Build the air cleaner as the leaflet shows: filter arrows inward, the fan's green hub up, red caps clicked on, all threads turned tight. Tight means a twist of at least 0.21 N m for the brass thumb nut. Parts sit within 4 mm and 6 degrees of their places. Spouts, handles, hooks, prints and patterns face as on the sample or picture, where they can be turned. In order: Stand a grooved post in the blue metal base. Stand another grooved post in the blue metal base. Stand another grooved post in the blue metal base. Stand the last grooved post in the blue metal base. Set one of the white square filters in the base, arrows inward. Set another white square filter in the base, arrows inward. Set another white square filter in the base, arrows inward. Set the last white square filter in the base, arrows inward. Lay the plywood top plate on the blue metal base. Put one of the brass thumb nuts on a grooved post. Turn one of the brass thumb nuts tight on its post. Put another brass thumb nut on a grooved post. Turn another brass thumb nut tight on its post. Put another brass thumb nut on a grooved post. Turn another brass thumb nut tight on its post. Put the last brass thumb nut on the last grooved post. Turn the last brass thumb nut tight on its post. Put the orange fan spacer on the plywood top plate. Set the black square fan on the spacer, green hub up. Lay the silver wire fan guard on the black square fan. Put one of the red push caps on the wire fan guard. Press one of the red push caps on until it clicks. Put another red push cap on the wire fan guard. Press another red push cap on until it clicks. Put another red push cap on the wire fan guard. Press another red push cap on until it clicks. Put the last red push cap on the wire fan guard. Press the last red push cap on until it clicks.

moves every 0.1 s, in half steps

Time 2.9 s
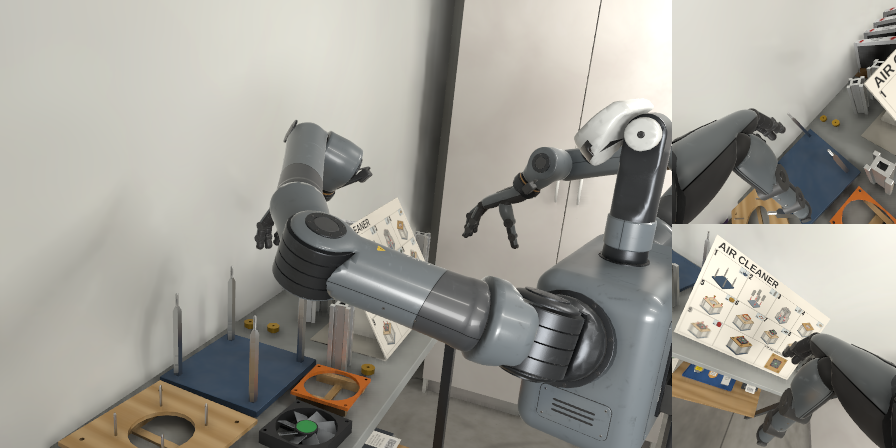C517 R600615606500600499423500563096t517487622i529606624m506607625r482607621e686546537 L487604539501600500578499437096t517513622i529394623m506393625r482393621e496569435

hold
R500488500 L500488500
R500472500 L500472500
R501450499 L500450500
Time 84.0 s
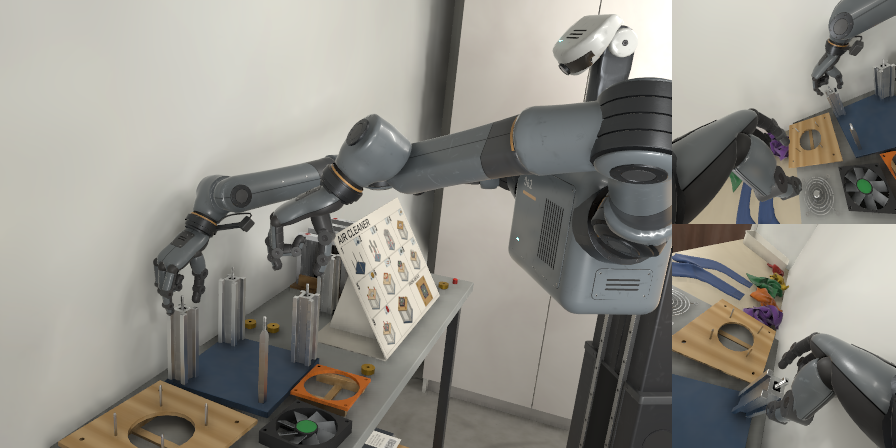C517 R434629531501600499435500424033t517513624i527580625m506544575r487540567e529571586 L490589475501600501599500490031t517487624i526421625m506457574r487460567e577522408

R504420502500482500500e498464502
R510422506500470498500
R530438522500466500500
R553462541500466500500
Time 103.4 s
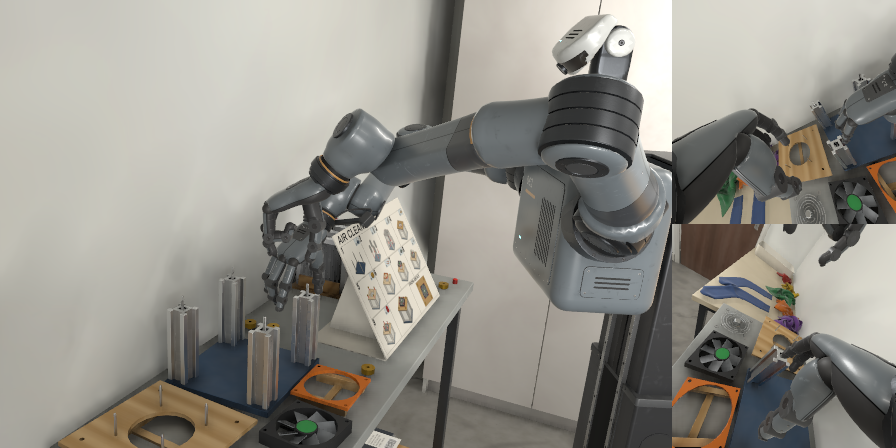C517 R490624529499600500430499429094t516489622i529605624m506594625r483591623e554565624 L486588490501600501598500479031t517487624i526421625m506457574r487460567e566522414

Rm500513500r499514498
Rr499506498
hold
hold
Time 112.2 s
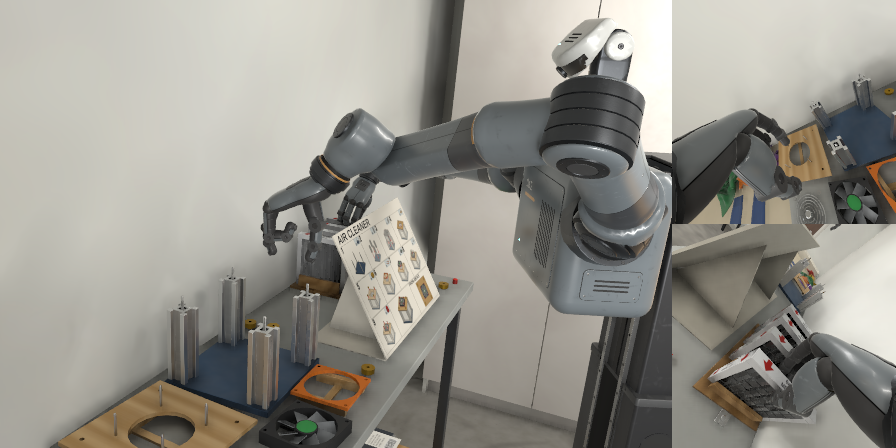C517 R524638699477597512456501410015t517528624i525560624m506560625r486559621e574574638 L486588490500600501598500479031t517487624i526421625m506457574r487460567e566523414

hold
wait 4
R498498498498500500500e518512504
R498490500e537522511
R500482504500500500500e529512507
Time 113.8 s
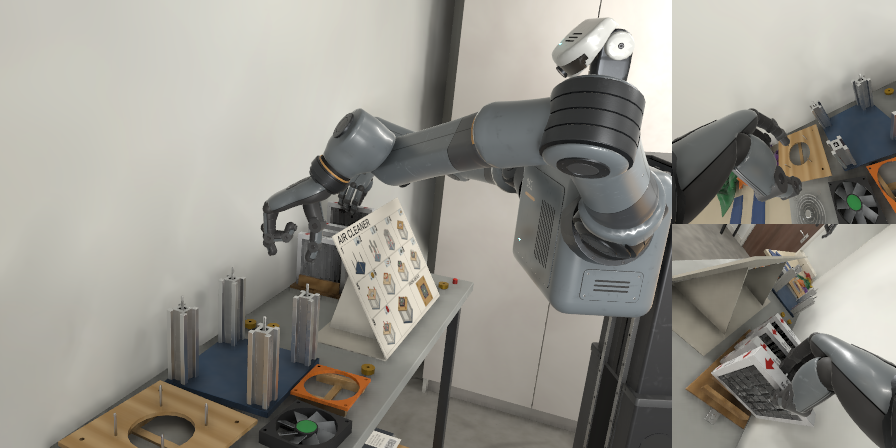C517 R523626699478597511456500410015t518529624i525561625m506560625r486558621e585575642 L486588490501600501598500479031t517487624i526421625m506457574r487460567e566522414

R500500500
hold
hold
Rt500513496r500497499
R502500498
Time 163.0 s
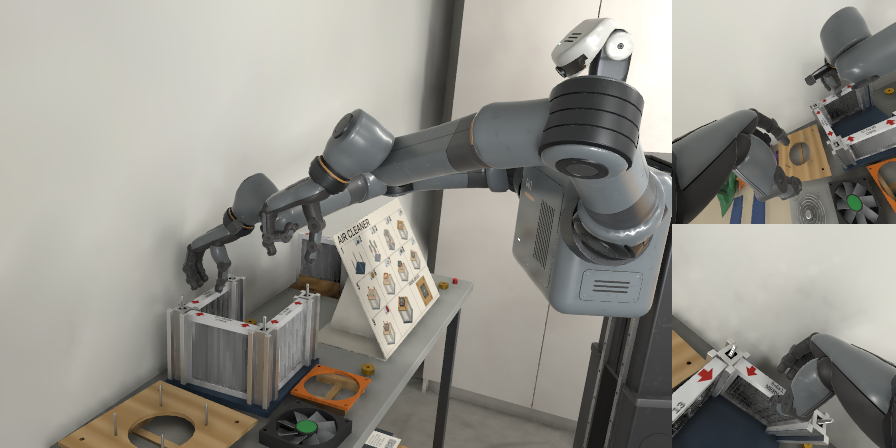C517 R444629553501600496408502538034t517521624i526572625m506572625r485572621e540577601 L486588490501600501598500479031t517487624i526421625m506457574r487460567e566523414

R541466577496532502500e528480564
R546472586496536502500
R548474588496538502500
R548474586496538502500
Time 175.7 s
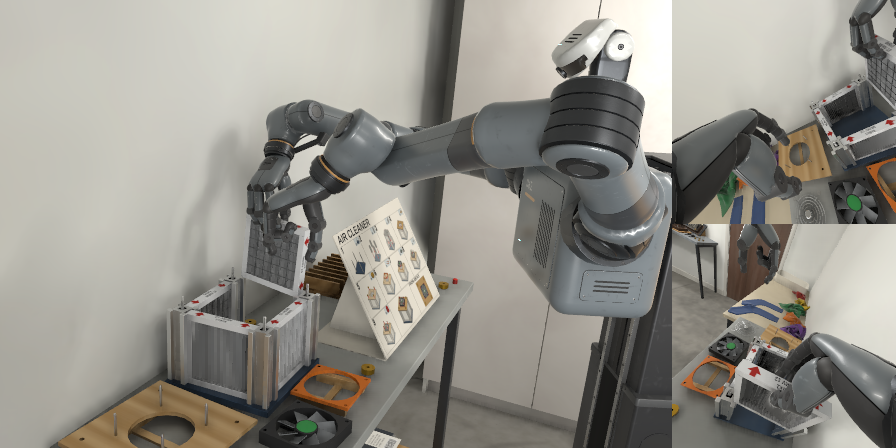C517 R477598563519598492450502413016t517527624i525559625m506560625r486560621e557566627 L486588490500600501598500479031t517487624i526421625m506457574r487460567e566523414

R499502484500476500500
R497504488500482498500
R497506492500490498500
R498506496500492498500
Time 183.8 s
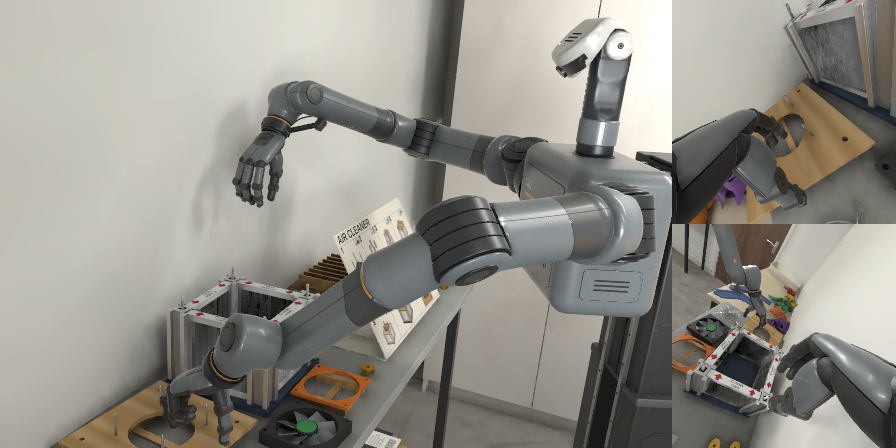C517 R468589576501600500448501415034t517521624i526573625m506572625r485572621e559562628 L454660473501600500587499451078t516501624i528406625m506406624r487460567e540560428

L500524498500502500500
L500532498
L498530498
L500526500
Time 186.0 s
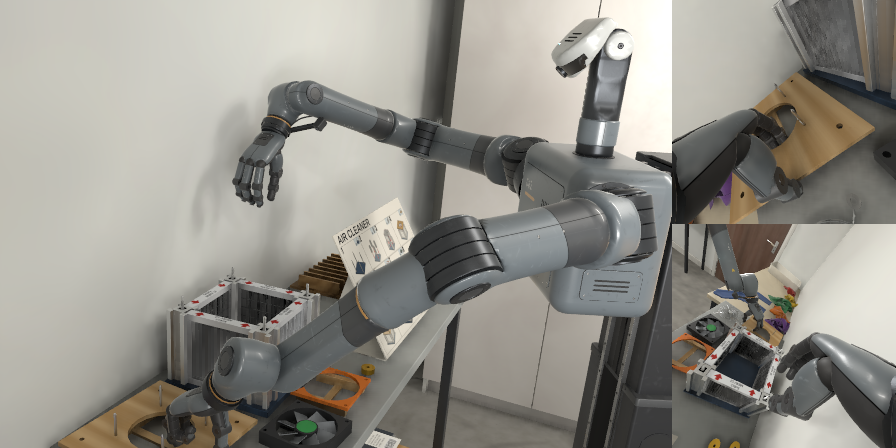C517 R468589575501600500448501415034t517521624i526573625m506572625r485572621e559562628 L454669472501600500587499450056t517491623i527418624m506418624r487460566e539566430

Lt503467493r500500497
Lt503466493i499518498m500518496r500500497
Lr500500497
Lr500500497
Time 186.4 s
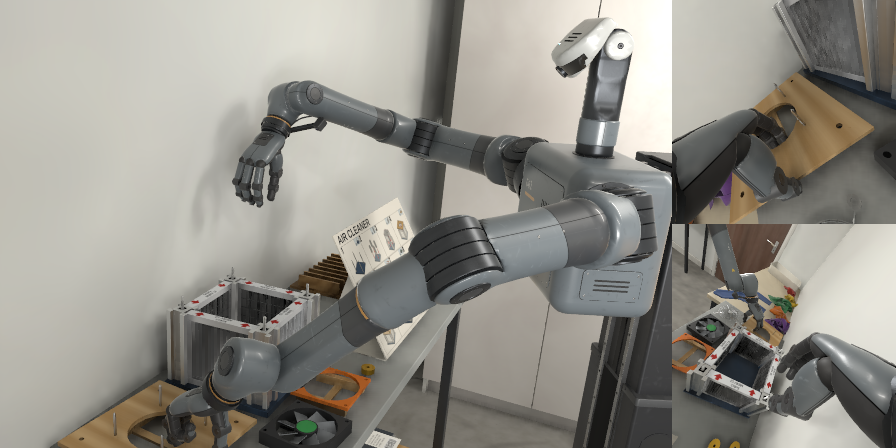C517 R468589575501600500448501415034t517521624i526573625m506572625r485572621e559562628 L454669472501600500587499450054t516489623i527419625m506419624r487460561e539566430

L502496500t503465492r500500497
L502478500
L500454500m500517496r500499497
L500424500
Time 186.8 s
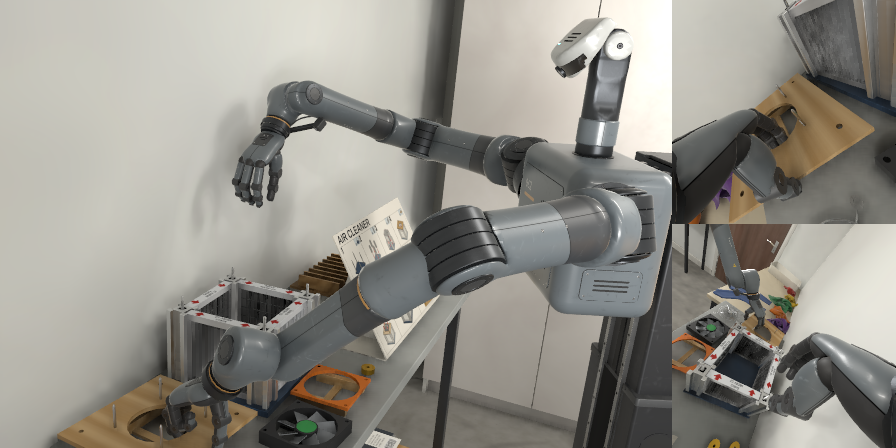C517 R468589575501600500448501415034t517521624i526573625m506572625r485572621e559562628 L454663472501600500587499450054t516488623i527418625m506418625r487459558e539563429

L500402502500498500500e511430487
L500390502r500499499e519426484
L502388500e521432484
L504388504e526438481
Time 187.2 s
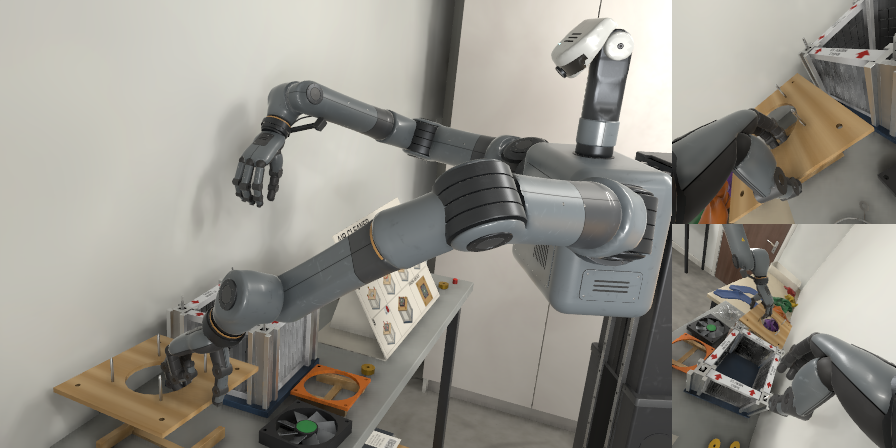C517 R468589576501600500448501415034t517521624i526573625m506572625r485572621e559562628 L454640472501600500587499451054t516488623i527418625m506418625r487458557e543548425

L507390511e527446483
L517402535500498502500e523450492
L527418558500496502500e516454503
L540448581500496500500e505466512
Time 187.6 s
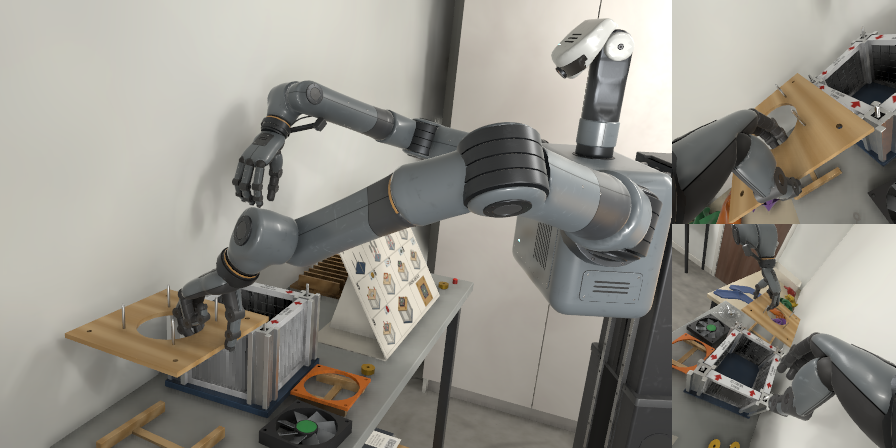C517 R468589575501600500448501415034t517521624i526573625m506572625r485572621e558562628 L458620481501600500588499453054t516488623i527418625m506418625r487458557e547537424

L545476594502496500500e496478518
L547494598e488488525
L547498598500498502500e484496528
L549498598500496502500e481500532
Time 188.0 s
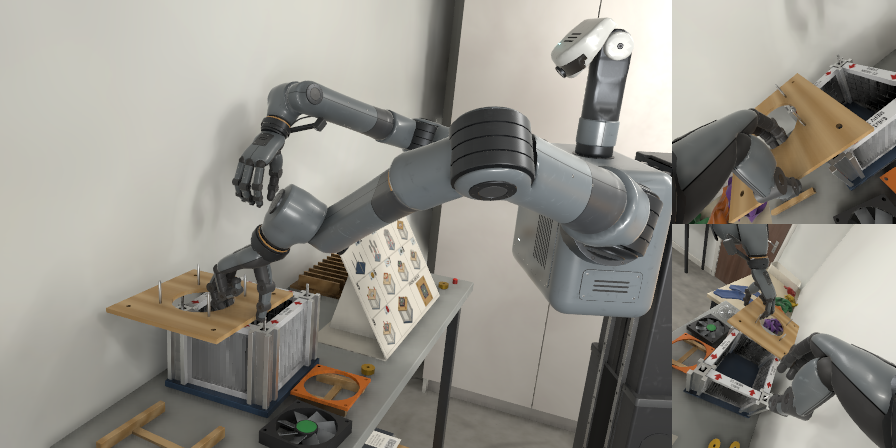C517 R468589575501600500448501415034t517521624i526573625m506572625r485572621e559562628 L468619503501600499589499455054t516488623i527418625m506418625r487458557e545534429

L549498600502496502500e479502536
L549496600502496502500e478504540
L549496598502496500500e476504548
L547498592e479502552
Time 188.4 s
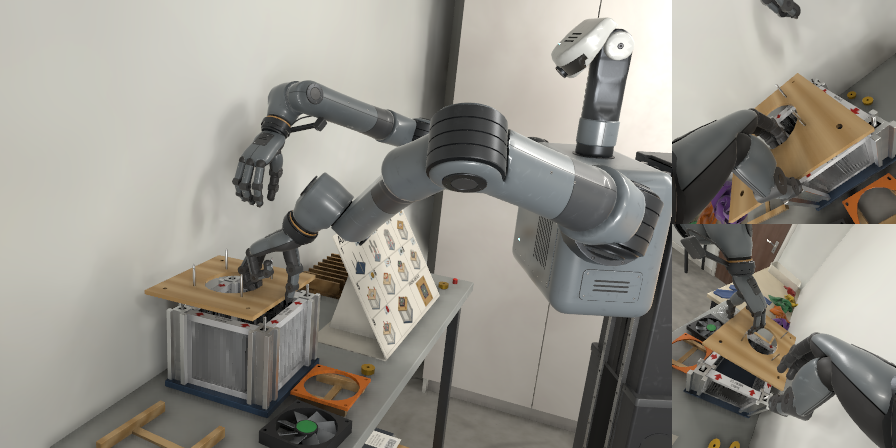C517 R468589576501600500448501415034t517521624i526573625m506572625r485572621e559562628 L479619524501600500591499458054t516488623i527418625m506418625r487458557e540534439

L540504581502498502500t505466492m500518495r500499500e481504550
L525516550502496502500e483514534
L510528517
L502520500
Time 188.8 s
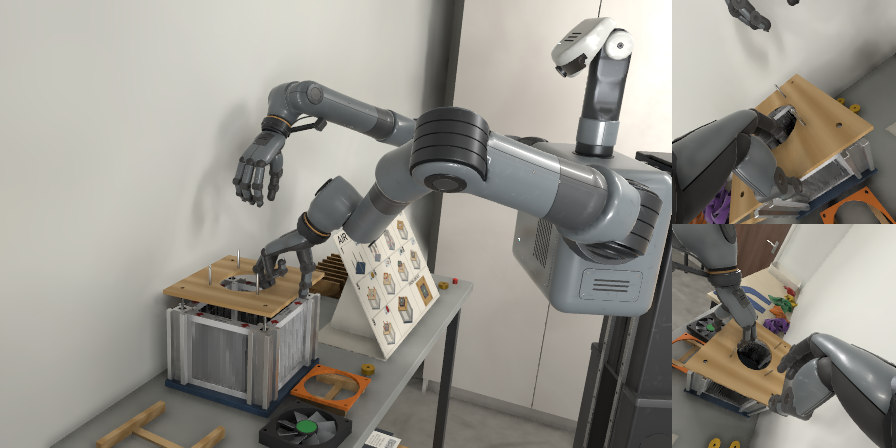C517 R468589576501600500448501415034t517521624i526573625m506572625r485572621e559561628 L483623534501600500591499459054t517488623i527418625m506418625r486457557e537536446

hold
hold
L502498500500500502500
hold
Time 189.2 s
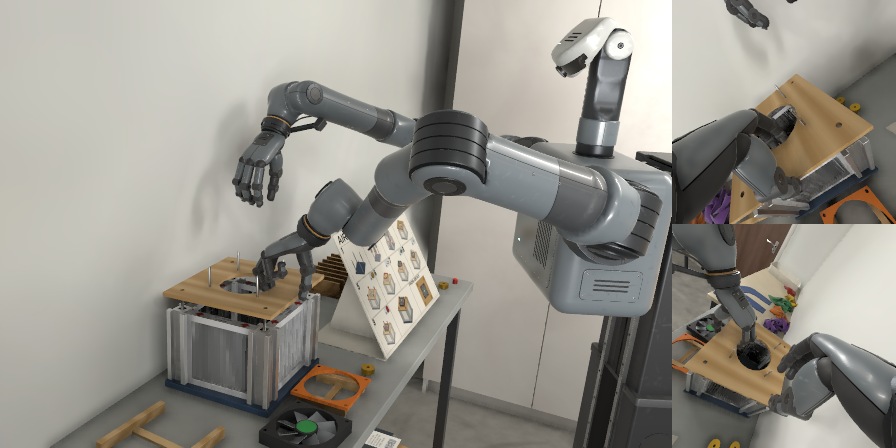C517 R468589575501600500448501415034t517521624i526573625m506572625r485572621e559561628 L483624533501600500591500459054t517488623i527418625m506418625r486457557e537537446

hold
L500504498502500504500
L500512498
L502514498502502504500
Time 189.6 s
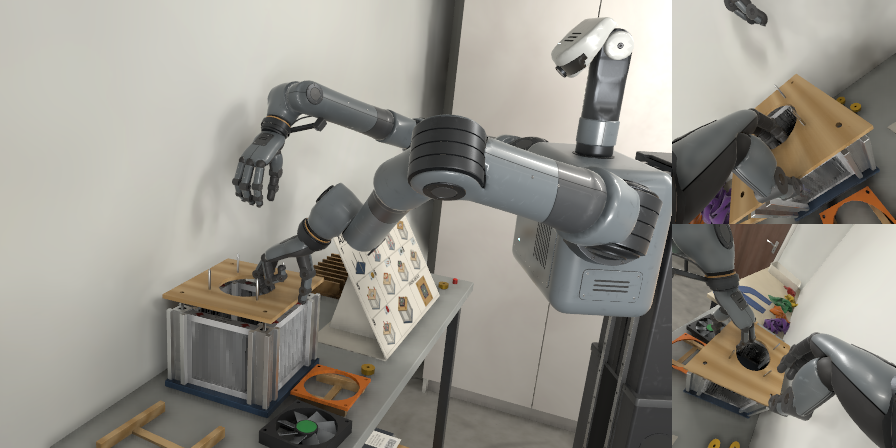C517 R468589575501600500448501415034t517521624i526573625m506572625r485572621e559562628 L483626533499600501591501459054t517488623i527418625m506418625r486457557e536538446

L502512500
hold
L500500500
Lt502466493i499519497
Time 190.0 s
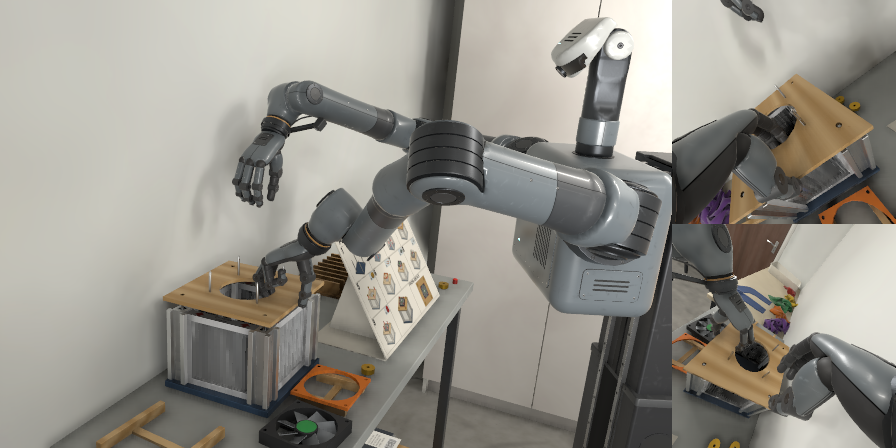C517 R468589576501600500448501415034t517521624i526573625m506572625r485572621e559561628 L483627533499600501591502459054t517488623i527418625m506418625r486457557e536540445

hold
hold
L500508500
L500520500
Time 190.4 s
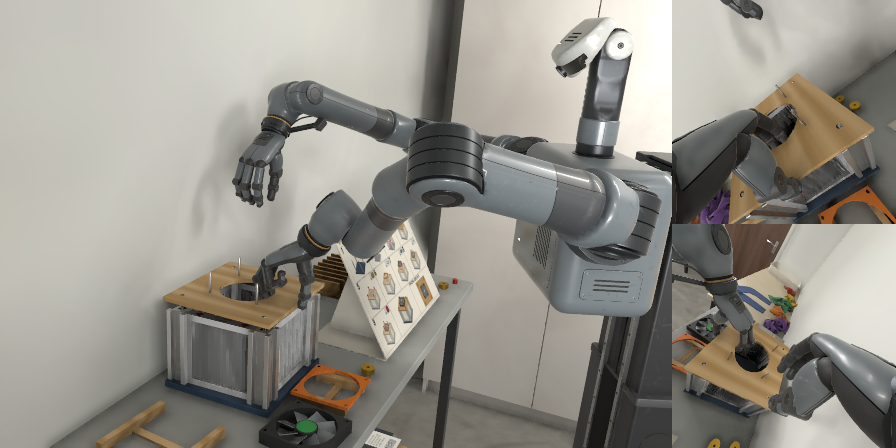C517 R468589575501600500448501415034t517521624i526573625m506572625r485572621e559561628 L483629533499600501591502459054t516489623i527418625m506418625r486457557e536541445

L502524500
L500518500
L500508500
hold
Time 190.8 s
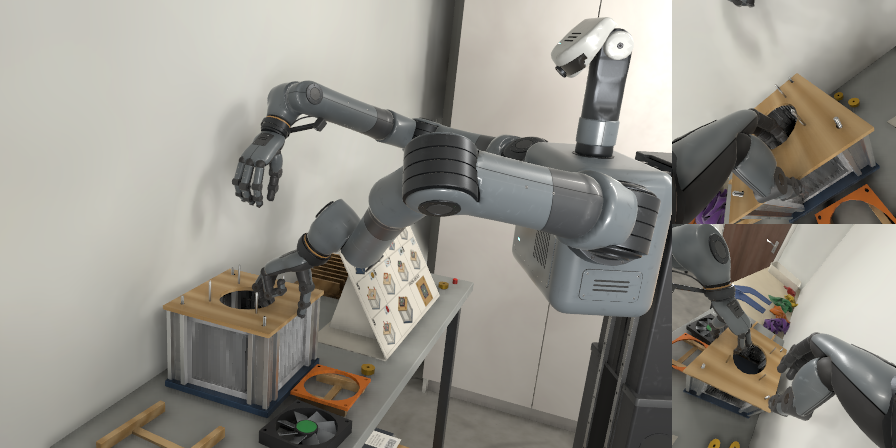C517 R468589575501600500448501415034t517521624i526573625m506572625r485572621e559561628 L483632533499600501591502459054t516489623i527418625m506418625r486457557e535544445

hold
L502500500500500500500t503474496i499514499m500514497
Lt501491500i500505500m500505500
Lt500501500i500499500m500499500
Lt500501500i500499500m500499500
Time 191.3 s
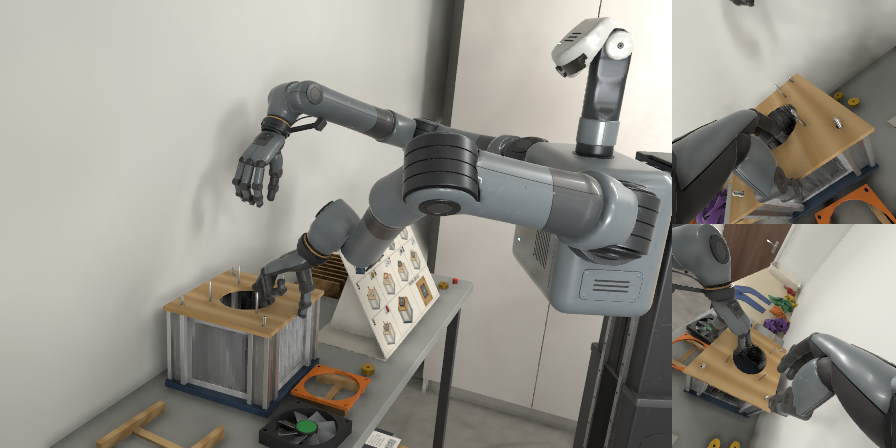C517 R468589575501600500448501415034t517521624i526573625m506572625r485572621e559561628 L483632533499600501591501459057t516491624i527417625m506417625r486457557e535544446

Lt500501500i500498500m500498500
Lt500502500i500498500m500498500
Lt500506500i501495500m500495500r500501502
Lt501510500i501489500m500490500r500501505
Lt501507500i501492500m500492500r500503507
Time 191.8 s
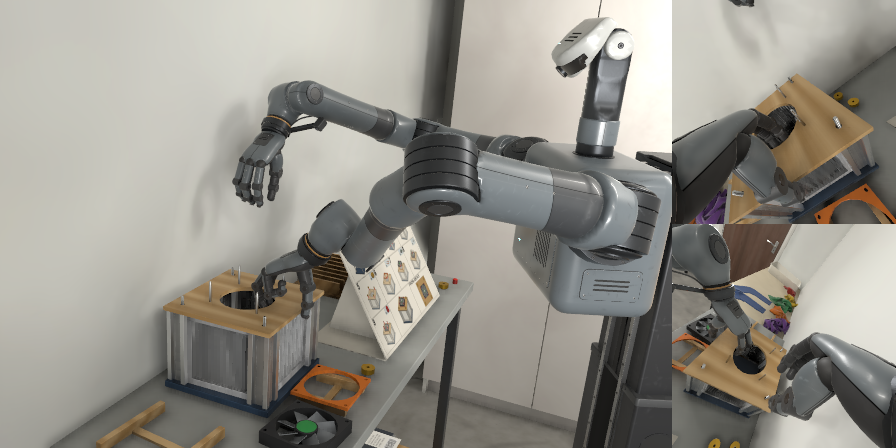C517 R468589575501600500448501415034t517521624i526573625m506572625r485572621e559561628 L483632533499600501591502459073t516498624i528408625m506409625r487458560e535544445

Li500497500m500496500r500502507
Lr500501505
Lr500500503
Lt500499500
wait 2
Rt500499500i500501500
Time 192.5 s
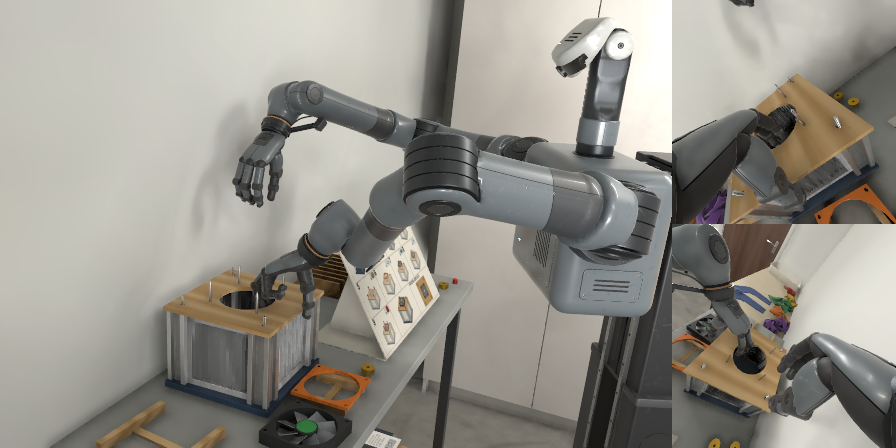C517 R468589575501600500448501415034t517521624i526573625m506572625r485572621e559561628 L483632533499600501591502459075t517499624i528408625m506407625r487460566e535544445

Rt500492501i501510501m500506501r500495498
Rt500480501i502518501m500517502r502478485
Rt500472499i503528499m500528501r502468464
Rt500473497i502525497m500529499r501475454
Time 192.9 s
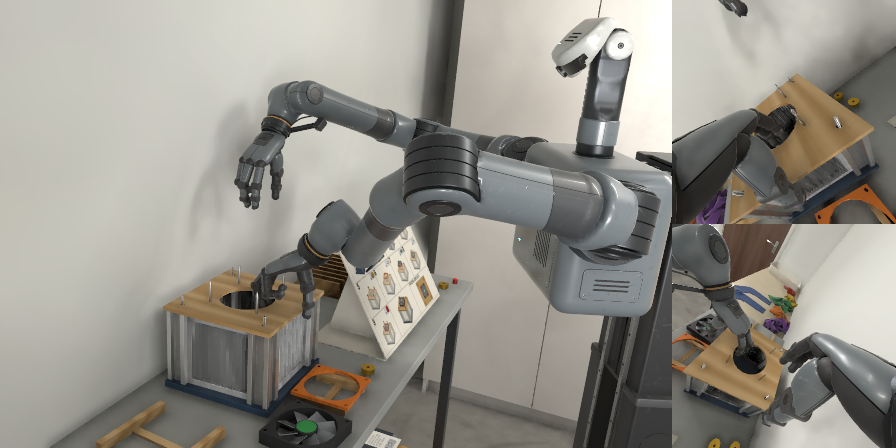C517 R468589575501600500448501415079t517499625i528596626m506593627r487544597e559561628 L483632533499600501591502459075t517499624i528408625m506407625r487460566e535544445

Rr500489462
Rr500500480
Rr500500492
Rr500500497
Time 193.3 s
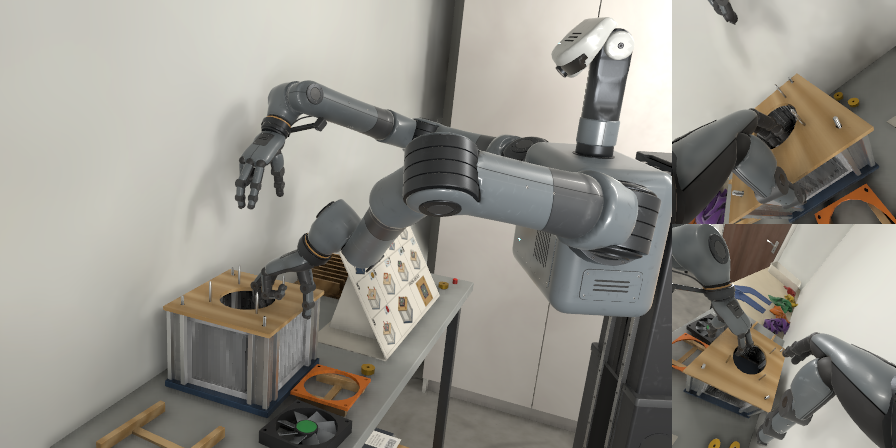C517 R468589575501600500448501415096t517487622i529606623m506607625r487540568e559561628 L483632533499600501591502459075t517499624i528408625m506407625r487460566e535544445

hold
hold
Re504494502
Re506474503
Re508458503
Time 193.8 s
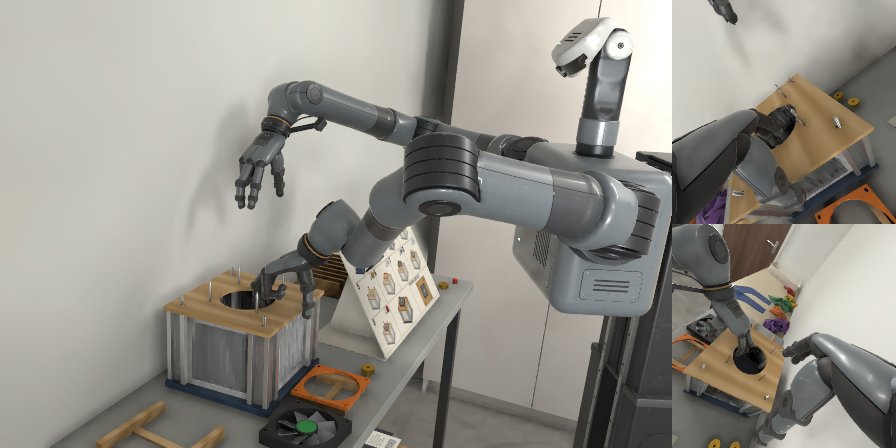C517 R468589575501600500448501415096t517487622i529606623m506607625r487540567e559559629 L483632533499600501591502459075t517499624i528408625m506407625r487460566e535544445

R500498500500500502500e510454503
Re506458499
Re508456497 L500498500
Re508456495
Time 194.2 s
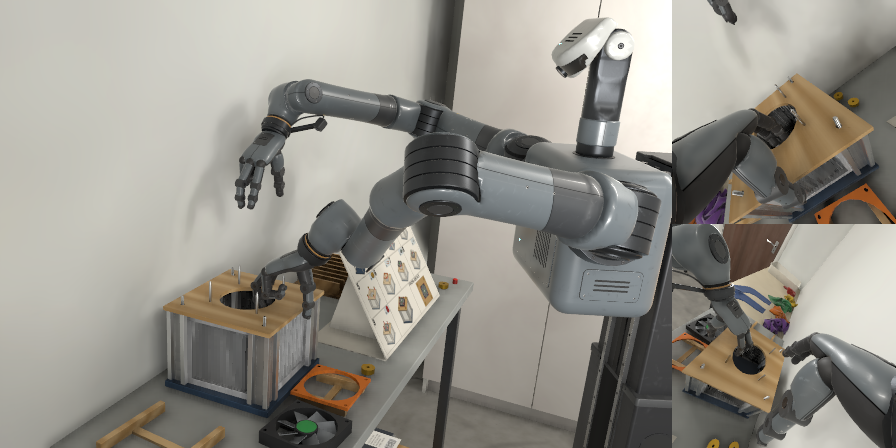C517 R468589575500600501448501414096t517487622i529606623m506607625r487540567e561549629 L483632533499600501591502459075t517499624i528408625m506407625r487460566e535544445

Re505458493
Re503462492
Re505470493
R500498500
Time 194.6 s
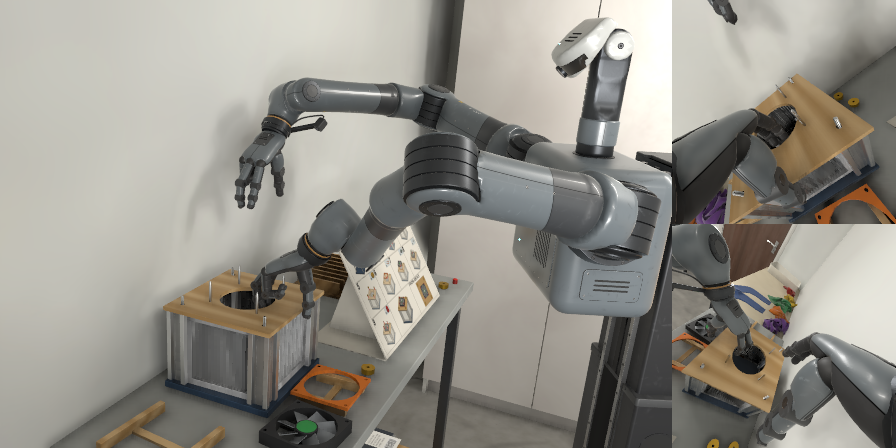C517 R468589575500600500448501415096t517487622i529606623m506607625r487540567e562541627 L483632533499600501591502459075t517499624i528408625m506407625r487460566e535544445

hold
hold
hold
hold
hold
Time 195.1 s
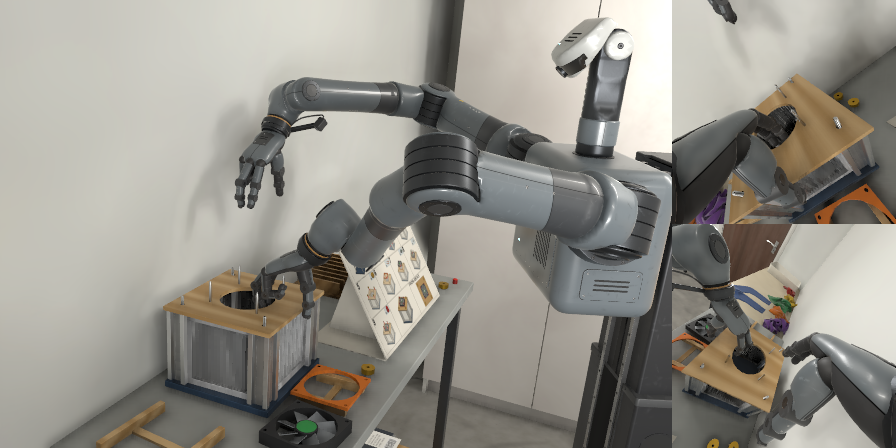C517 R468589575500600500448501415096t517487622i529606623m506607625r487540567e562541627 L483632533499600501591502459075t517499624i528408625m506407625r487460566e535544445

R500520504t500511502i500496502m500496500 L500484500e504484502
R497542512502498500500t500516502i499491502m500490500 L500468500e508472499
R494566521502496502500t500517501i499489501m500489500 L500454500e512466495
R492582527504496502500t500512500i499488500m500489500 L500444500e514462495
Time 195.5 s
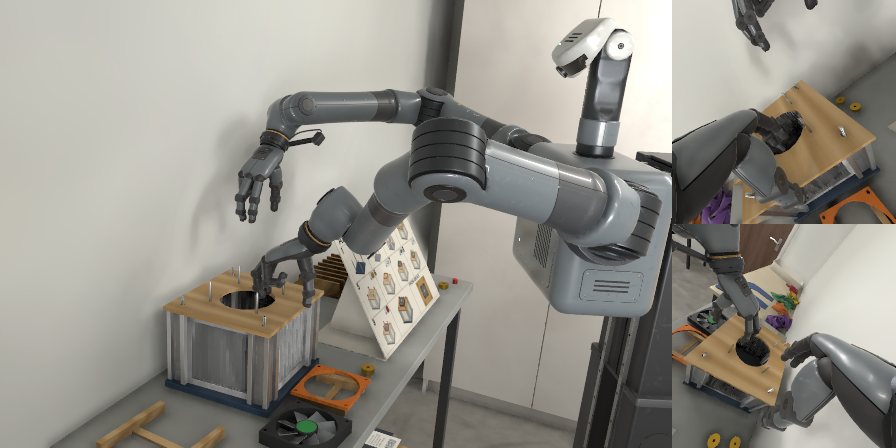C517 R467599579500600502450501414076t517503624i528596625m506597625r487540567e561544627 L483624533499600501591502459075t517499624i528408625m506407625r487460566e536539445

R491594529504496504500t500511500i499490500m500489500 L500438500
R491596531504496504500t500509500i499490500m500489500 L500440500
R489592537506496503500t500509500i499489500m500488500 L502454500
R484582548509494505500i499490500m500488500e487528495 L502470500
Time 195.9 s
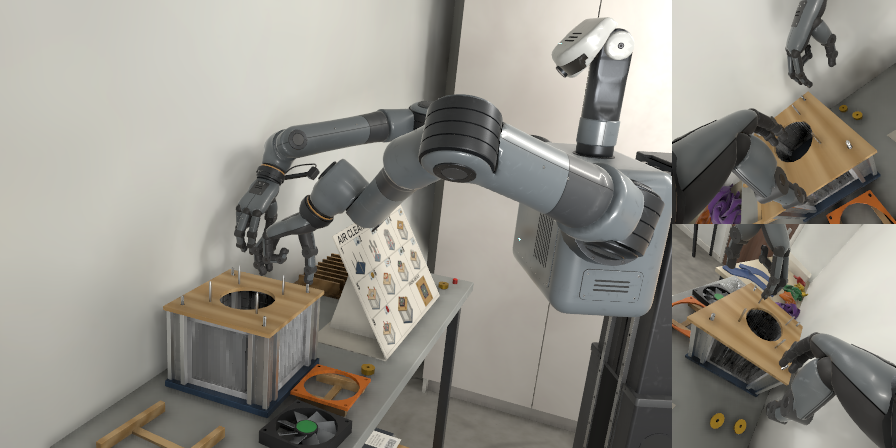C517 R465620586498600506453504412052t517514624i527583625m506583625r487540567e559552628 L483613533499600501591502459075t517499624i528408625m506407625r487460566e539532444

R477566560511492507500t500504500i500501500m500499500 L500484500
R478558564511492507500t501515498i500497500m500495499r500501498
R486572543507496505500t500498500i500499500m500499500r500501500
R496592516t500507499i499492499m500492499r500500499
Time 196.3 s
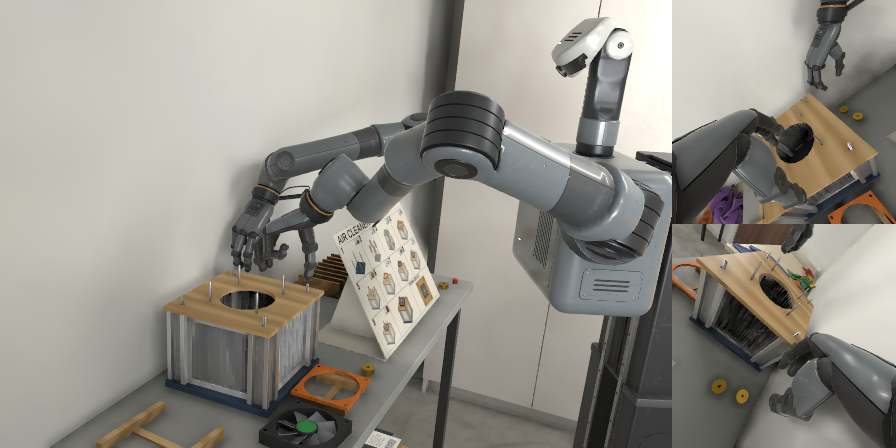C517 R461635597493599511456507410041t517521623i526579625m506578625r487541566e556559626 L483612533499600501591502459075t517499624i528408625m506407625r487460566e540531444

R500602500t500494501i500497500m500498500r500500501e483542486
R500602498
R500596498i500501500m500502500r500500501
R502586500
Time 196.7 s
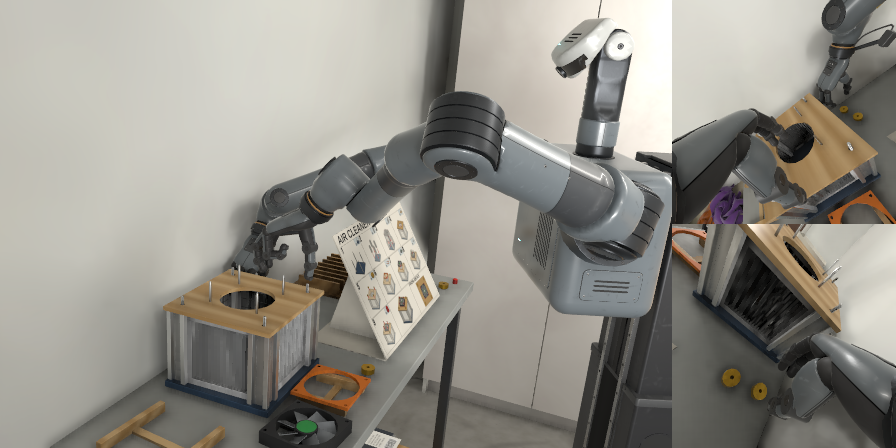C517 R461657597493599511456507410043t517518624i526577625m506577624r487541567e553569622 L483612533499600501591502459075t517499624i528408625m506407625r487460566e540531444

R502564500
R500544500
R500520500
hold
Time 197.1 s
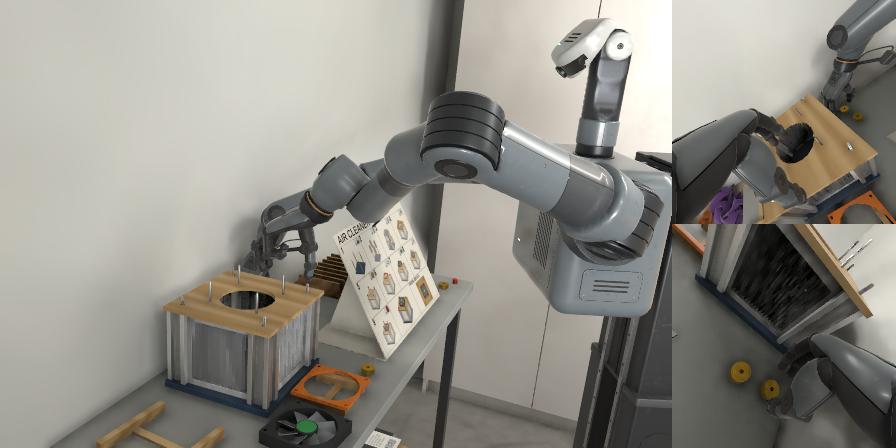C517 R461665597493599511456507410043t517517624i526577625m506577624r487540567e551576620 L483612533499600501591502459075t517499624i528408625m506407625r487460566e540531444

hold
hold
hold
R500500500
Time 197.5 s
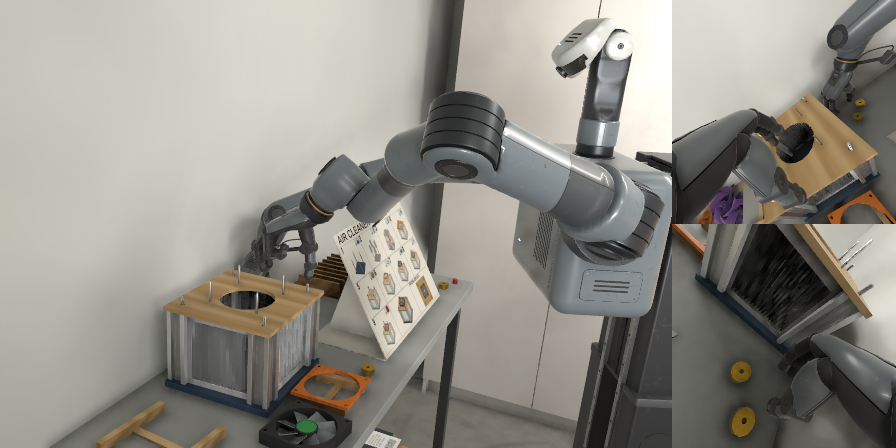C517 R461665597493599511456507410043t517517624i526577625m506577624r487540567e551576620 L483612533499600501591502459075t517499624i528408625m506407625r487460566e540531444

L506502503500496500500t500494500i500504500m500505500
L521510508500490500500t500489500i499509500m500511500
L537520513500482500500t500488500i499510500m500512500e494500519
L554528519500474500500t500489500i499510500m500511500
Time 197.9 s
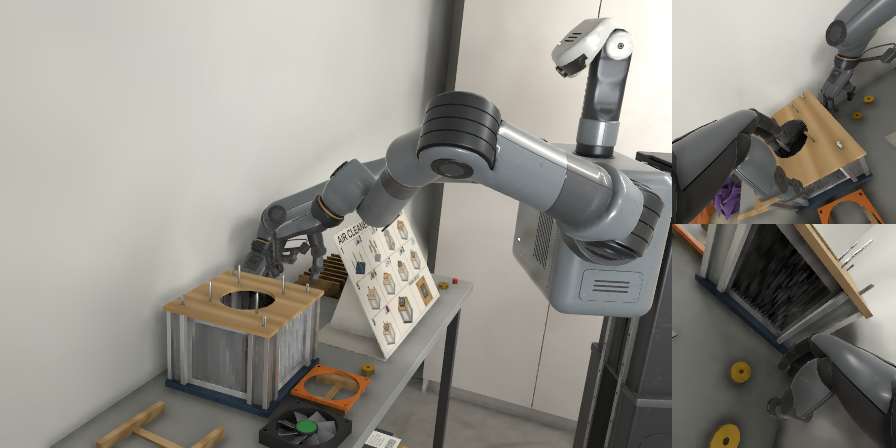C517 R461665597493599511456507410043t517517624i526577625m506577624r487540567e551576620 L489615535499600501595502468055t517489624i527417625m506418625r487460566e539531446

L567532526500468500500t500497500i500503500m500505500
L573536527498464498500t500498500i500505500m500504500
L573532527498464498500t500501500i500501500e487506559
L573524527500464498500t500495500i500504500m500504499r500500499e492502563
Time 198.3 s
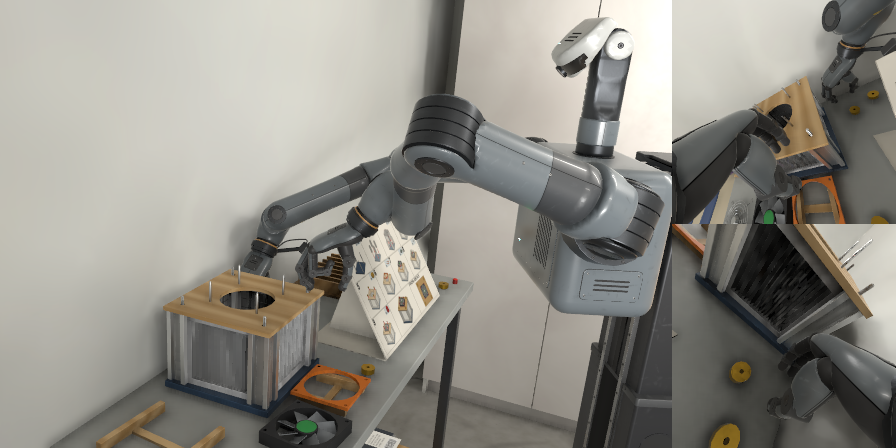C517 R461665597493599511456507410043t517517624i526577625m506577624r487540567e551576620 L504622541499600500600501494047t517486624i526421625m506423625r487460566e536533456

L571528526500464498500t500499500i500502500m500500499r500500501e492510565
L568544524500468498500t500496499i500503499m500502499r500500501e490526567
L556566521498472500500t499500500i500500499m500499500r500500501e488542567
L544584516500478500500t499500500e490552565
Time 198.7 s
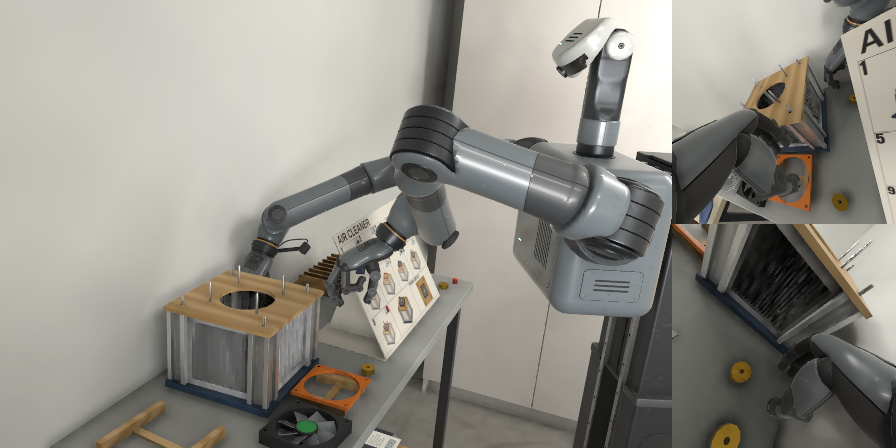C517 R461665597493599511456507410043t517517624i526577625m506577624r487540567e551576620 L518633546499600500598501517043t517483623i526424624m506424624r487460567e534539470

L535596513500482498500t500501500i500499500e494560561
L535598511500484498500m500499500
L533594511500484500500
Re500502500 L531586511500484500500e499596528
